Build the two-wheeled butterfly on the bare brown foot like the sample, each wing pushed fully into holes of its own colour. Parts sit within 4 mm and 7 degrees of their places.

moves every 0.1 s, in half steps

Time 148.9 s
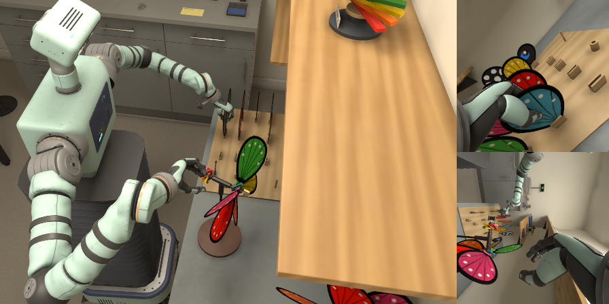C549 R490679383571567520495477597026t513520604i520559606m505558605e413698324 L504782542501600500401501512000t514466603i520458605m505457604e415730579

L497488500
L497470500
L500452500
L503436500500500500500e510476512
L507422499
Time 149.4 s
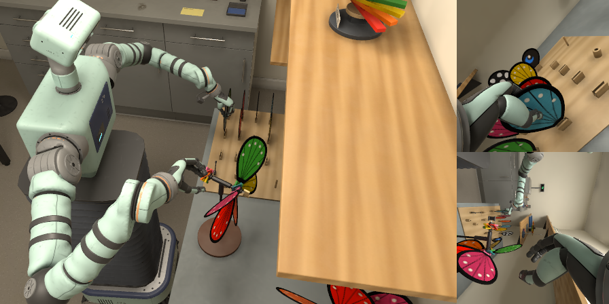C549 R490678383571567520495477597026t513520604i520559606m505558605e413698324 L504773542501600500401501512000t514466603i520458606m505457604e416726581

L513404500
L516394497
L516392497
L515392493500502500500
L514392486
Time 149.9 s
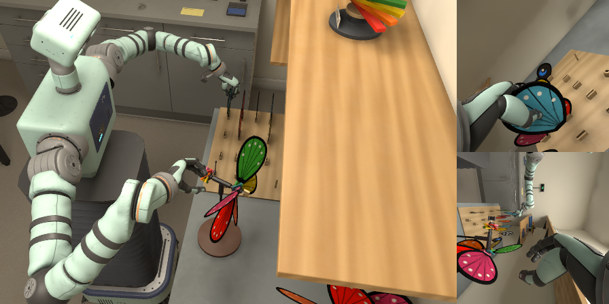C549 R490678383571567520495477597026t513520604i520559606m505558605e413698324 L509745541501600500401501512000t514466603i521457606m505457604e424711585

L510394474500506500500
L505400459500510500500
L500412440499512498500
L496424426499516498500e553478477
L490436415500518500500e558486470
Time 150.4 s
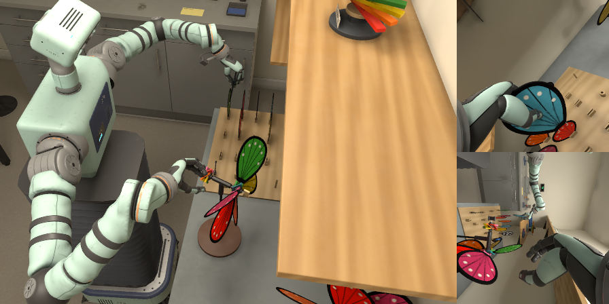C549 R490678383571567520495477597026t513520604i520559606m505558605e413698324 L510720527502600500402502522000t514466603i521457606m505457604e437699582

L486448408500520500500
L484456402499522498500t508456461m497525481
L483460400499522498500
L481462402499522498500
L481462402499522498500e563488441
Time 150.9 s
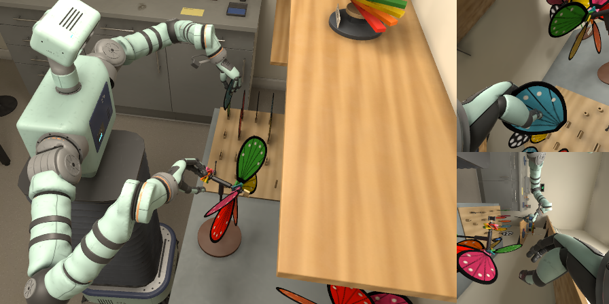C549 R490679383571568520495477597026t513520604i520559606m505558605e413698324 L506708500503600500409502541000t514466603i521457606m505457605e454694571

L481462402499522498500
L481464402499522498500
L480462400499524498500
L481462402499522498500
L481462402497522500500e544482418
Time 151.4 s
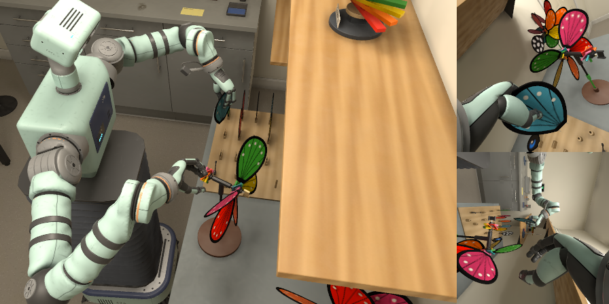C549 R490679383571568520495477597026t513520604i520559606m505558605e413698324 L502698472504600500420503559000t514466603i521457606m505457605e469687552

L481462402497522500500e538484414
L483464403499522498500e531480415
L483464403499522498500e526480412
L483462403499522498500e520482408
L481462404499522498500
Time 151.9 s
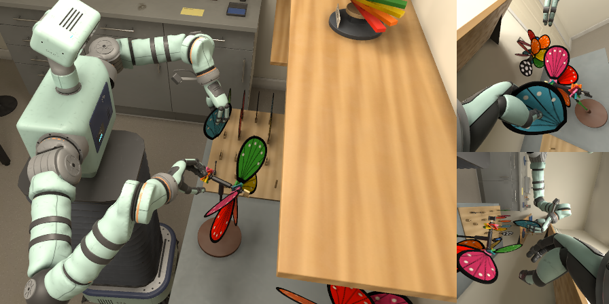C549 R490679383571568520495477597026t513520604i520559606m505558605e413698324 L497688444503600499434503575000t514466603i521457606m505457605e477681527

L483462403497522497500
L483462403497522497500
L488468406499522498500
L500478409499520498500
L520494424497516497500
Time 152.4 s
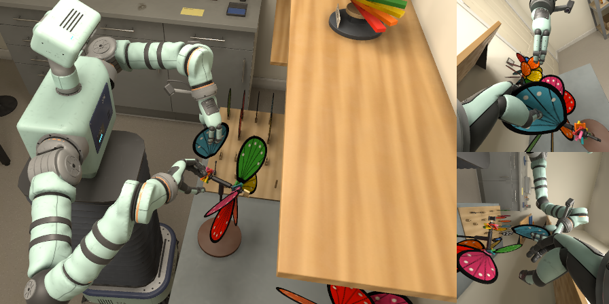C549 R490679383571567520495477597026t513520604i520559606m505558605e413698324 L494680416504600499451503587000t514466603i521457606m505457605e476674501

L543514449496512498500
L557530472
L561536489
L556534498
L545528502
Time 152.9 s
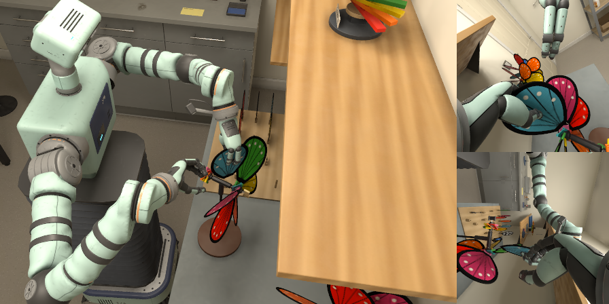C549 R490679383571568520495477597026t513520604i520559606m505558605e413698324 L508688407504600498456504590000t514466603i521457606m505457605e474678491

L530518502499500498500
L511506504t507456462m497525480
L501500504
hold
hold
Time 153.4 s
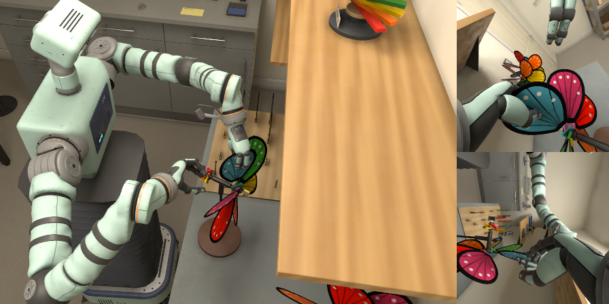C549 R490679383571567520495477597026t513520604i520559606m505558605e413698324 L512691407504600497456504590000t513466603i520457606m505457605e473679490

hold
hold
hold
L497494505
hold
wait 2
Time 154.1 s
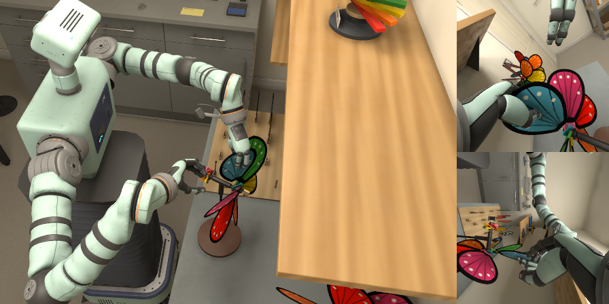C549 R490679383571567520495477597026t513520604i520559606m505558605e413698324 L512691407504600497456504590000t513466603i520457606m505457605e474679490

L501498507497500500500
L502500512494500499500
L503500513492498499500
L502500512492498499500
L499506508496500501500
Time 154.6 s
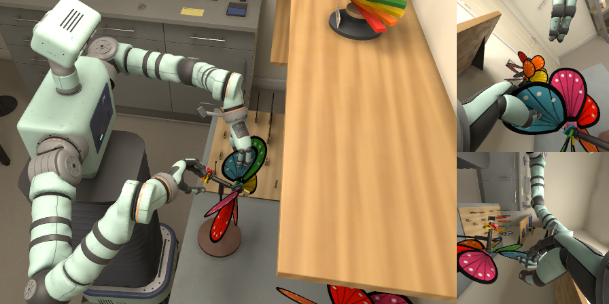C549 R490679383571567520495477597026t513520604i520559606m505558605e413698324 L514692409505600492455510589000t513466603i520457606m505457605e475682493

L498508504
L497504503
L497500503
hold
hold
L497500503
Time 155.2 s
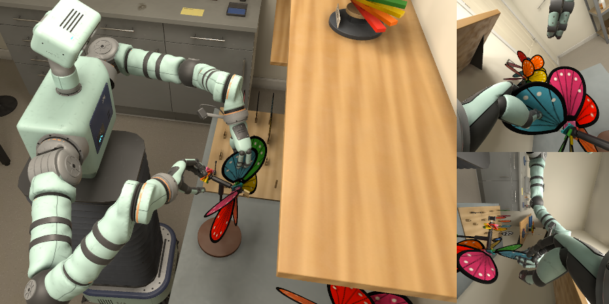C549 R490679383571567520495477597026t513520604i520559606m505558605e413698324 L514693409504600492456509589000t513466603i520457606m505457605e475684494

L497502500
L497506500
L497508503
L498510504
L498510504
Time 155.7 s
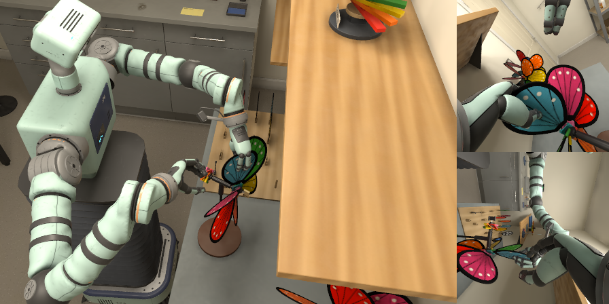C549 R490679383571567520495477597026t513520604i520559606m505558605e413698324 L514696409504600492456509589000t513466603i520457606m505457605e475685494

L495506504
hold
hold
hold
L499502506496500501500
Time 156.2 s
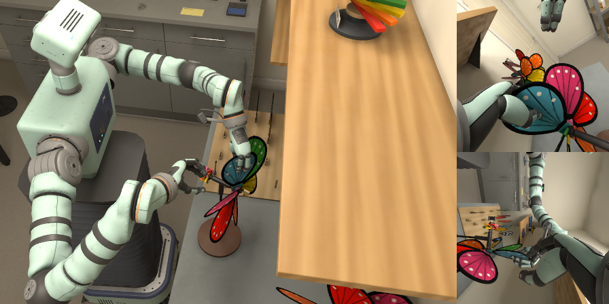C549 R490679383571567520495477597026t513520604i520559606m505558605e413698324 L514697409504600492456509589000t513466603i520457606m505457605e475686495

L502506509494500502500t507457463
L501512507
L498518504
L497518503
L498514501t510456459
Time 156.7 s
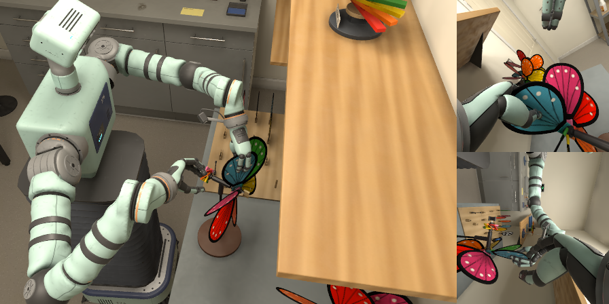C549 R489678383571567520495477597026t513520604i520559606m505558605e413698324 L514698410504599489455512589000t513465603i520457606m505457605e476688496

L501506504500500503500
L501496507497500503500
L504496515489498506500
L506498523482498510500
L507500528478500511500
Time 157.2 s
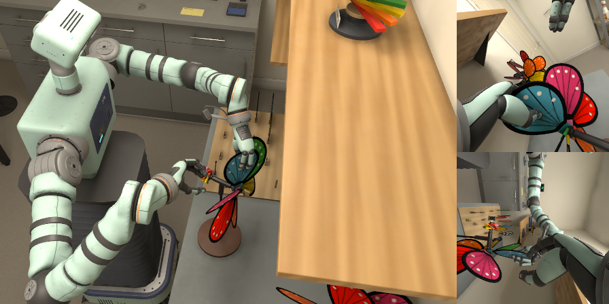C549 R490679382571567520495477597026t513520604i520559606m505558605e413698324 L515698412499598481454516587000t514466603i521457606m505457605e476691500

L507502528476500512500
L508502522479498509500
L504502515487498506500
hold
L498498504498500501500
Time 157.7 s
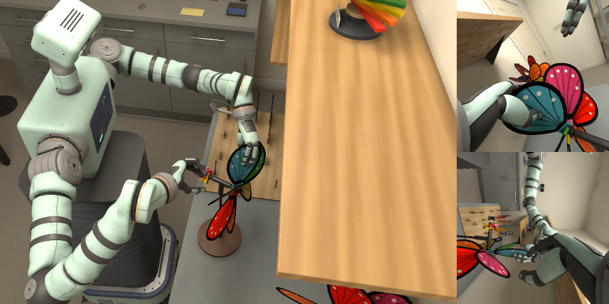C549 R490679383571567520495477597026t513520604i520559606m505558605e413698324 L517698416493594467452526584000t514465603i521457606m505457605e477698505

hold
hold
Lt506462473i492523487m498520486
Lt501485494i497508497m499508496
Lt500501500i500499500m500499500
Lt500501500
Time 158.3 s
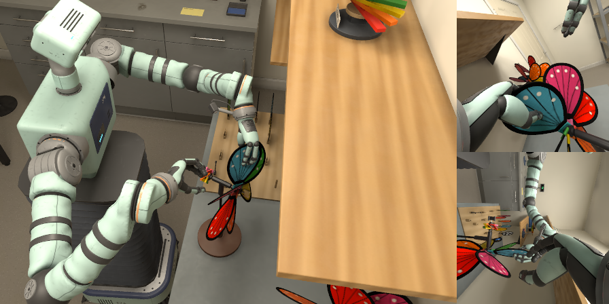C549 R490679383571567520495477597026t513520604i520559606m505558605e413698324 L517698416492594466452526584000t514468603i520455606m505455606e477698505

Lt501501499i500499499m500499499
Lt501501499i500498499m500498499
L497496503t500505500i500493500m500494500
Lt499512501i499486499m500488500
L497496503t499512502i499488500m500488501
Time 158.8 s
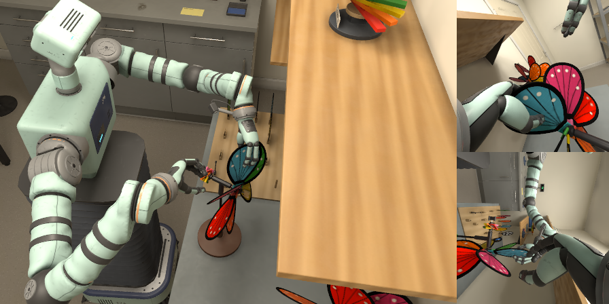C549 R490679383571567520495477597026t513520604i520559606m505558605e413698324 L517698416492594466452526584012t514473603i520448605m505449605e477698505

Lt499507501m500492500
Li500498500
hold
hold
L497494503
L498492504
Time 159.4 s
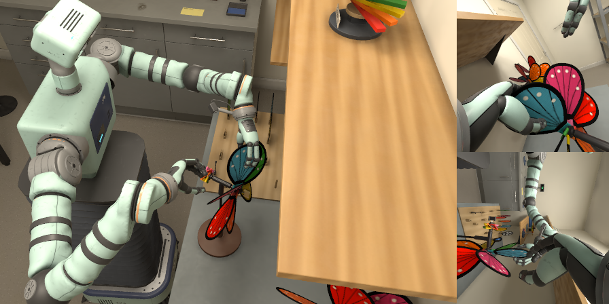C549 R490679383571567520495477597026t513520604i520559606m505558605e413698324 L517698416492594466452526584026t513480604i520442605m505441605e477698505

L499484506
L501476507
L503464510
L505450512
L506440516
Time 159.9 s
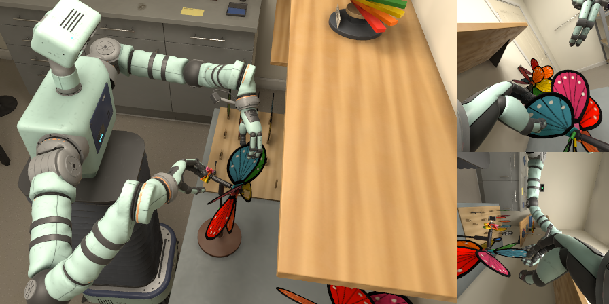C549 R490679383571567520495477597026t513520604i520559606m505558605e413698324 L519689418492594467452526584026t513480604i520442605m505441605e477693505

L507434518
L506430526500498500500
L503430539501494502500
L498446564504486502500
L493466589508478501500
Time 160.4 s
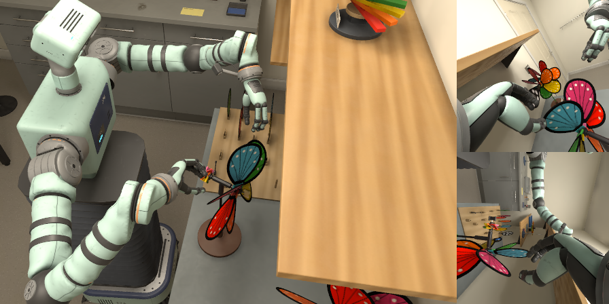C549 R490679382571567520495477597026t513520604i520559606m505558605e413698324 L520673429494595468445523580026t513480604i520442605m505441605e478681509

L488478603510472502500
L485486605510470502500
L485490605511472504500
L487488604511472504500
L487490598511472504500
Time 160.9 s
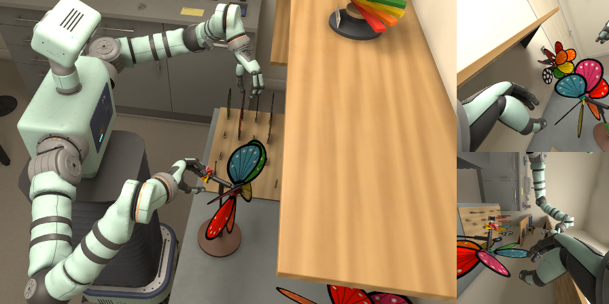C549 R490679383571567520495477597026t513520604i520559606m505558605e413698324 L518669458500597476425515564026t513480604i520442605m505441605e476677533

L487490591511474504500
L490492573508480504500e481486546
L493494552507486502500e487492529
L496496527e495500512
Le500500500
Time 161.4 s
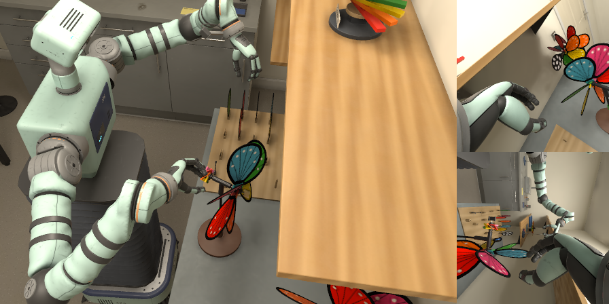C549 R490678383571567520495477597026t513520604i520559606m505558605e413698324 L516668472501598482416511554026t513480604i520442605m505441605e471674545

L498498501500500500500
hold
B500501500
B502509497
B504524492
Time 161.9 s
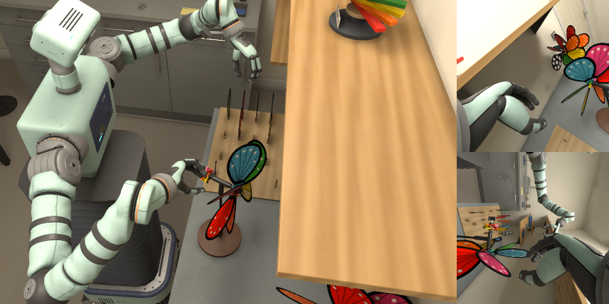C549 R489679383571567520495476597026t513520604i520559606m505558605e413698325 L516668472501598482416511554026t513480604i520442605m505441605e472674546

B507538488
B508544487
B508543488
B506534490
B503519494
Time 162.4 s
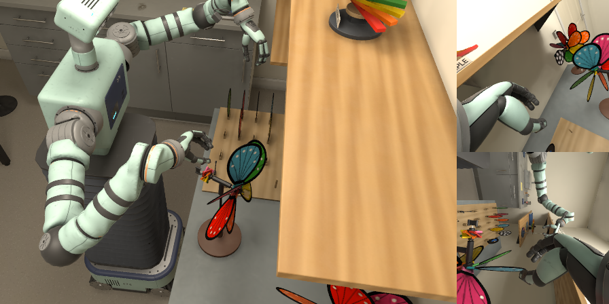C549 R492678405572568515500478598026t513520604i520559606m505558605e412698345 L523669493500598481419511558026t513480604i520442605m505441605e480674563

hold
L487492469
hold
hold
hold
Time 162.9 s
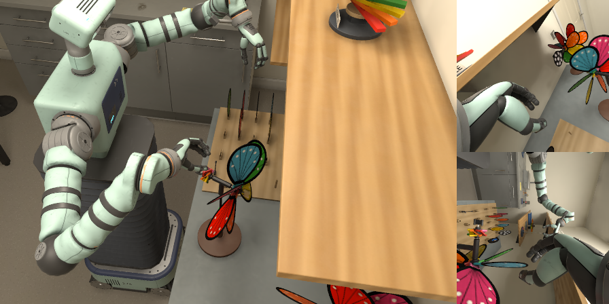C549 R491679400572567516500476597026t513520604i520559606m505558605e411698346 L522668488500598482419510558026t513480604i520442605m505441605e481674564

hold
hold
hold
hold
hold
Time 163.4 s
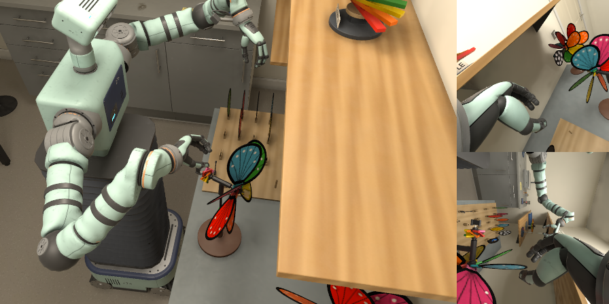C549 R491679401572567516500477597026t513520604i520559606m505558605e412698347 L522668489500598482419511558026t513480604i520442605m505441605e481674564

hold
hold
hold
hold
hold
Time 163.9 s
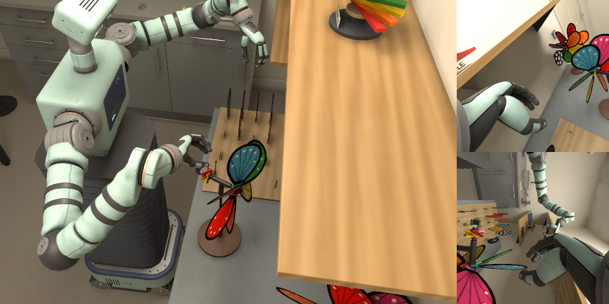C549 R491678402572567516500477597026t513520604i520559606m505558605e412698347 L522669490500598482419511558026t513480604i520442605m505441605e481674564

R479500494504504505500 L496514511500496500500
R460502486508508509500 L496536524503492500500
R449504482510512512500 L495556538506490501500
R448506475514516517500 L494570549506486501500
R462508469516518520500 L495580553504484502500
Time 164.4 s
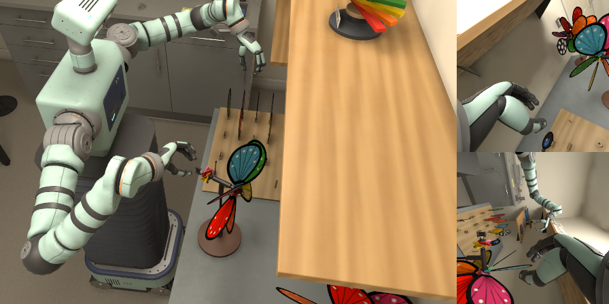C549 R480681396566574516514468594026t513520604i520559606m505558605e402702346 L522683498501599485414509550026t513480604i520442605m505441605e478681573

R480508462516520523500 L496584552504484502500e477552545
R497510458516520523500 L498582551506484501500e475552542
R511510457518518522500 L498584551507484502500e472546538
R520508455518520522500 L496584552507484502500
R527510454515520521500 L495582553507484502500
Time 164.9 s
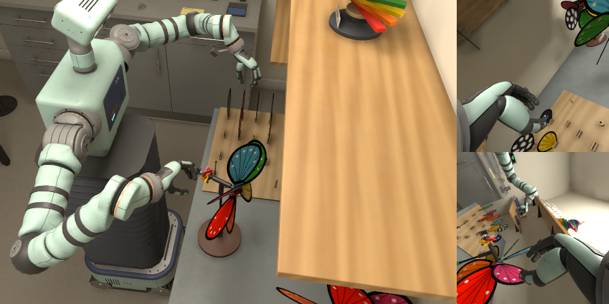C549 R482684383552583518538458582026t513520604i520559606m505558605e396701346 L521707512502600491407505536026t513480604i520442605m505441605e470694585

R530508457514518520500 L495582553507484502500
R528506462514518517500 L496582552506484501500
R523504471510514512500 L496584552506484501500
R515502480506510508500 L496584552506484501500e462544523
R505500491504506505500 L496582552506484501500e462544520
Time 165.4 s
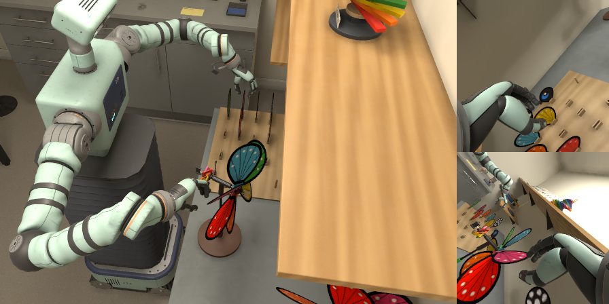C549 R489687374543588521554456572026t513520604i520559606m505558605e398696345 L521731527502600496402503521026t513480604i520442605m505441605e459705594

L494582549507486502500
L494582546506488501500
L497580541503490500500
L498580535503494500500
L496574529
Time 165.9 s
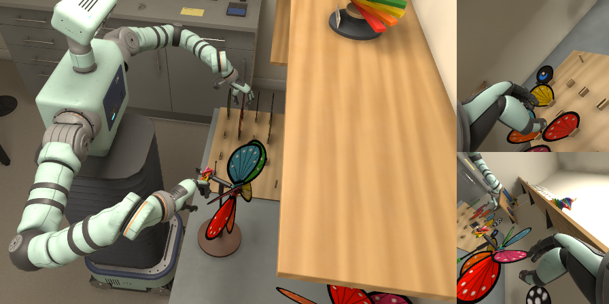C549 R489687374543588521554456572026t513520604i520559606m505558605e398696345 L520755538501600500401501513026t513480604i520442605m505441605e449715598

L497558521500498500500
L497540515
L498518507
hold
L498498501
hold
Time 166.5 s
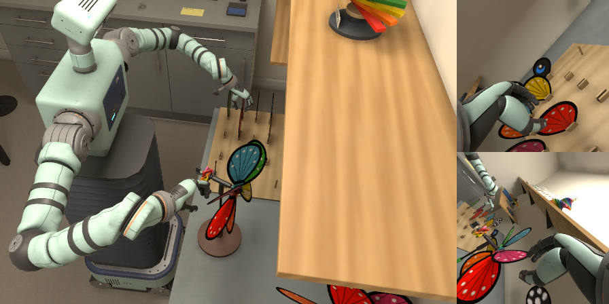C549 R489687374543588521554456572026t513520604i520559606m505558605e398696345 L520762541501600500401501512026t513480604i520442605m505441605e446719599

L498500501t500497500i500502500m500502500
L497518500t500495500i500504500m500504500
L497540500t500495500m500504500
L498562501t500496500i500504500m500505500
L498572501t500497500i500504500m500505500
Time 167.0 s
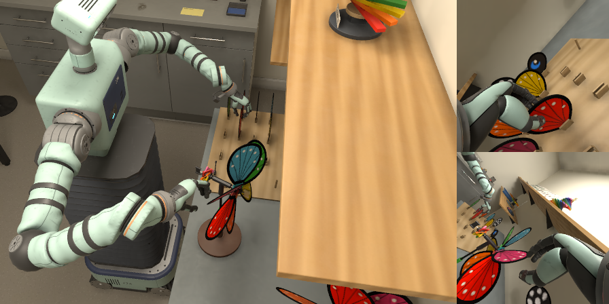C549 R489687374543588521554456572026t513520604i520559606m505558605e398696345 L520771540501600500401501512017t513475604i520446605m505445605e444724597

L497562500t500497500i500504500m500505500
L497544500t500496500i500504500m500505500
L498520501i500504500m500505500
L498502501t500496500i500504500m500505500
Lt500496500i500505500m500505500
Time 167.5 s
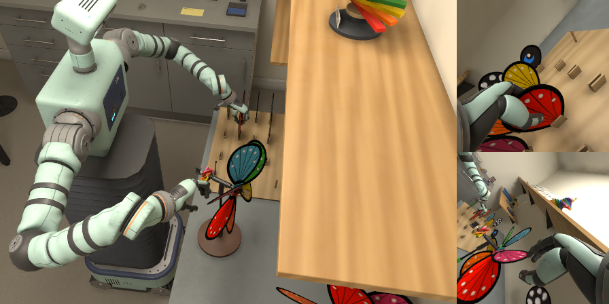C549 R489687374543588521554456572026t513520604i520559606m505558605e398696345 L520782540501600500401501512004t513470604i520452605m505454605e443729595

L498498501t500496500i500505500m500505500
Li500505500m500502500
Lt501489496i499504498m500505497
Lt504468482i496514492m498515490
Lt508455463i494523485m497523482
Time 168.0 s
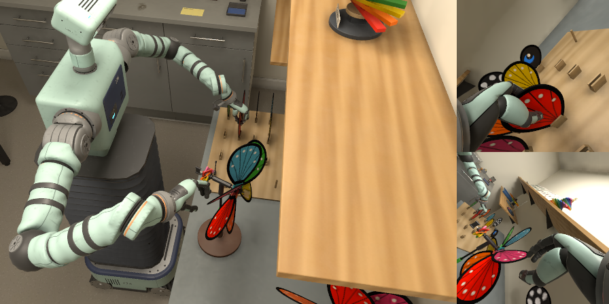C549 R489687374543588521554456572026t513520604i520559606m505558605e398696345 L520782540501600500401501512000t514466604i522457605m506456605e443729595

Lt509454457i492525483m496525479
Lt509454457m496526479
L497488500t510455458i492526482
L497472500
L498454501
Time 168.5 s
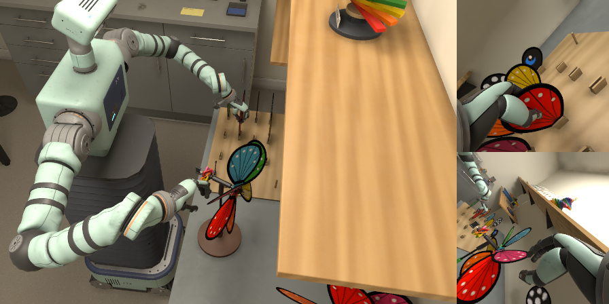C549 R489687374543588521554456572026t513520604i520559606m505558605e398696345 L520778540502600500401502512000t514465603i520456605m505456605e443728595

L500442503
L498428501500500500500
L501408502
L504398499
L504396499
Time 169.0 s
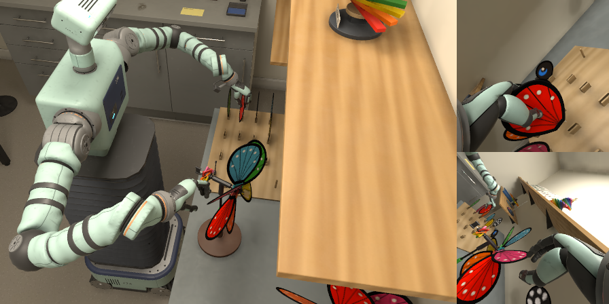C549 R489687375543588521554456572026t513520604i520559606m505558605e398696345 L521755540502600500401502512000t515465603i520455605m505457604e447718599

L503396497
L499396493500502500500
L498398481500506500500t507456459i492528481m497525480
L493402469500508500500
L489410455497512500500
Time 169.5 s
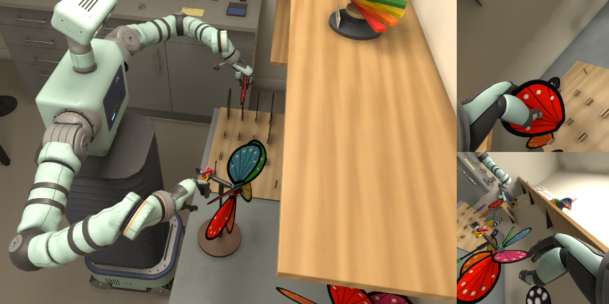C549 R489687375543588521554456572026t513520604i520559606m505558605e398696345 L520728534502600500401502517000t515465603i520455605m505457604e454703599

L485420440497516500500
L482432427499520498500
L478444417499522498500
L476454414497524500500
L473460411497524500500e548492448
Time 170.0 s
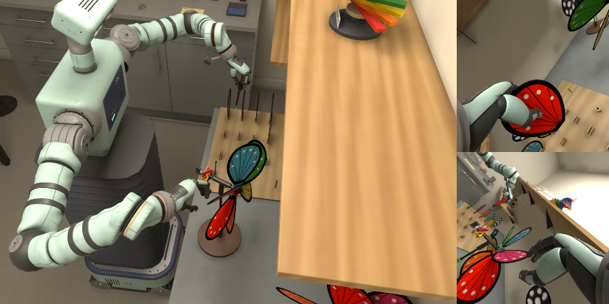C549 R489687374543588521554456572026t513520604i520559606m505558605e398696345 L515712512503600498407503536000t515465603i520455605m505457604e467695589

L474464408496524498500
L474464408496526498500
L473464411497526500500
L473464411497524500500
L475464409496524498500t504456461i492530480m497522482e536490427
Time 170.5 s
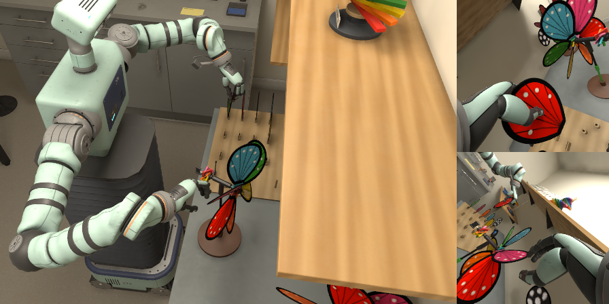C549 R489687374543588521554456572026t513520604i520559606m505558605e397696345 L508702486503600495418505557000t519464603i520454605m505460603e479690572

L472464409496526498500e532494422
L472464409496526498500t502457461m497520484e526486422
L473464411496524498500e522486420
L473464411496524498500
L473464411496524498500
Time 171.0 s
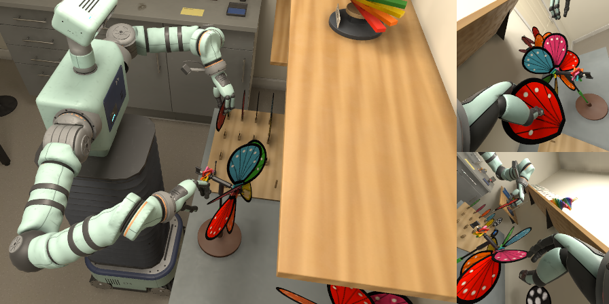C549 R489687374543588521554456572026t513520604i520559606m505558605e398696345 L501693460502600493434507575000t519464603i520454606m505460603e486686549

L473464411496526498500
L473464411496526498500
L475468412496522498500e495490409
L476474414496520498500t501457462i492530479m497520485
L477488418496516498500
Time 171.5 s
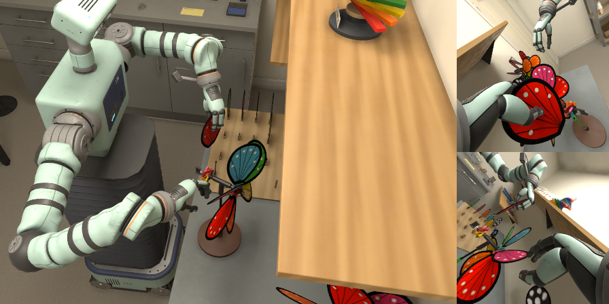C549 R489687374543588521554456572026t513520604i520559606m505558605e397696345 L494686434501600490452509587000t518464603i520454606m505460604e485681526

L480506426499512498500
L485514440499506498500e487492456
L490518459e491492474
L494514477t500457462e494500484
L496504493
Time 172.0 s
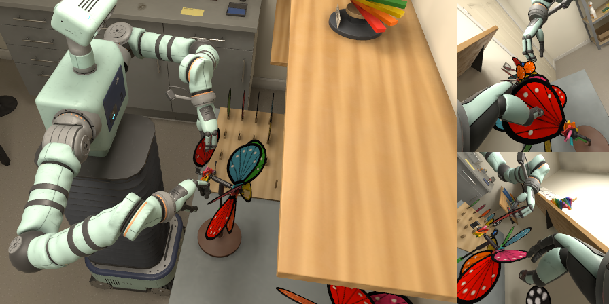C549 R489687374543588521554456572026t513520604i520559606m505558605e397696345 L491690421501600490456509589000t518464603i520454605m505460604e482679514

R498496504
hold
hold
L500498503497506500500
L500498503497514500500
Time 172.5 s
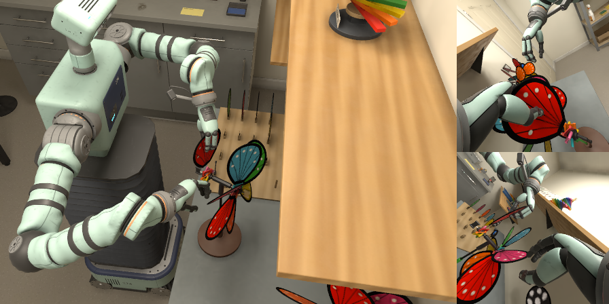C549 R489687374543588521554456572026t513520604i520559606m505558605e398696345 L492690421501599489459511591000t518464603i520454605m505460604e482680514

L501498504497520500500
L501498504494526499500
L501500507493528501500e504514507
L502500506493528501500
L501498504494528499500e500510500
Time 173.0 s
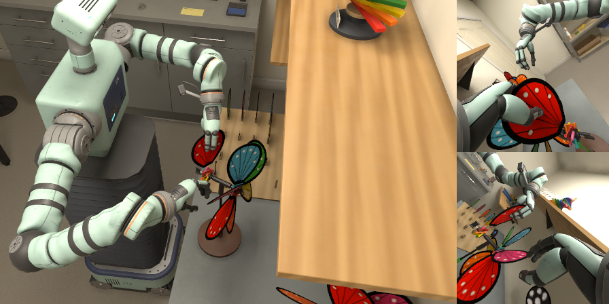C549 R489687374543588521554456572026t513520604i520559606m505558605e398696345 L493690421497599484483515597000t518464603i520454605m505460604e483684516

L501498504494526499500
L501498504496520501500
L500500503497514500500t500457462m497519485
L497504503
L495508504
